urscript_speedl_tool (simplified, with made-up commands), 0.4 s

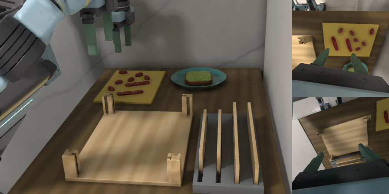R -123 264 969, 0 100 0, 22 0 98, 110. L -100 385 1355, 0 100 0, 39 0 92, 68. Base. Camera 557, -2 39 92, 100 6 0

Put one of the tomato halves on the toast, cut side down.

right: speedl(in_tool([0.000, 0.000, 0.000, 0.00, 0.00, 0.00]), a=5)
right: rq_move(0)
left: speedl(in_tool([0.100, -0.016, 0.212, 0.00, -0.01, 0.76]), a=5)
left: rq_move(189)
set_base([0.000, 0.001, 0.000])
